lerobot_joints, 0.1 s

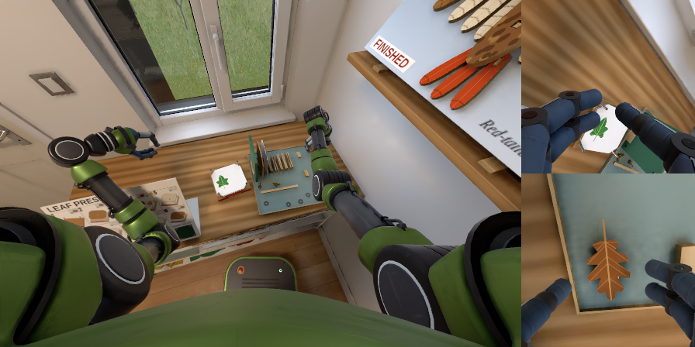R joints 1 42 52 -38 -85 -102, 721 -294 857, 0 1 -100, -21 98 1, 67, tips 0 -43 145, 12 41 147, -12 41 146. L joints 44 19 119 68 -97 132, 532 419 1075, 46 -23 -86, 66 -56 50, 12, tips 0 15 145, 12 -14 146, -12 -14 146. Torso joints 607. Base. Head 1 59. Camera 103 2 1597, 52 0 -85, 1 -100 0
{"right_j1.pos": 0.6, "right_j2.pos": 42.1, "right_j3.pos": 52.0, "right_j4.pos": -38.5, "right_j5.pos": -84.9, "right_j6.pos": -102.4, "right_grip.pos": 53, "right_thumb_x.pos": 0.0, "right_thumb_y.pos": -42.7, "right_thumb_z.pos": 145.4, "right_index_x.pos": 11.5, "right_index_y.pos": 41.4, "right_index_z.pos": 146.7, "right_middle_x.pos": -11.5, "right_middle_y.pos": 41.4, "right_middle_z.pos": 146.4, "left_j1.pos": 43.8, "left_j2.pos": 18.8, "left_j3.pos": 118.7, "left_j4.pos": 68.3, "left_j5.pos": -96.9, "left_j6.pos": 131.7, "left_grip.pos": 10, "left_thumb_x.pos": 0.0, "left_thumb_y.pos": 15.3, "left_thumb_z.pos": 145.4, "left_index_x.pos": 11.5, "left_index_y.pos": -14.1, "left_index_z.pos": 146.3, "left_middle_x.pos": -11.5, "left_middle_y.pos": -14.0, "left_middle_z.pos": 146.5, "t1.pos": 607.0, "forward.pos": 0.0, "left.pos": 0.0, "turn_left.pos": 0.0, "pan.pos": 0.5, "tilt.pos": 58.6}

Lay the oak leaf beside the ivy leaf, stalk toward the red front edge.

{"right_j1.pos": 0.5, "right_j2.pos": 42.1, "right_j3.pos": 49.8, "right_j4.pos": -38.7, "right_j5.pos": -83.2, "right_j6.pos": -100.9, "right_grip.pos": 45, "right_thumb_x.pos": 0.0, "right_thumb_y.pos": -38.2, "right_thumb_z.pos": 145.4, "right_index_x.pos": 11.5, "right_index_y.pos": 36.9, "right_index_z.pos": 146.7, "right_middle_x.pos": -11.5, "right_middle_y.pos": 37.0, "right_middle_z.pos": 146.4, "left_j1.pos": 43.8, "left_j2.pos": 18.8, "left_j3.pos": 118.7, "left_j4.pos": 68.3, "left_j5.pos": -96.9, "left_j6.pos": 131.7, "left_grip.pos": 10, "left_thumb_x.pos": 0.0, "left_thumb_y.pos": 14.7, "left_thumb_z.pos": 145.3, "left_index_x.pos": 11.5, "left_index_y.pos": -14.2, "left_index_z.pos": 146.2, "left_middle_x.pos": -11.5, "left_middle_y.pos": -14.4, "left_middle_z.pos": 146.5, "t1.pos": 607.0, "forward.pos": 0.0, "left.pos": 0.0, "turn_left.pos": 0.0, "pan.pos": 0.6, "tilt.pos": 58.6}
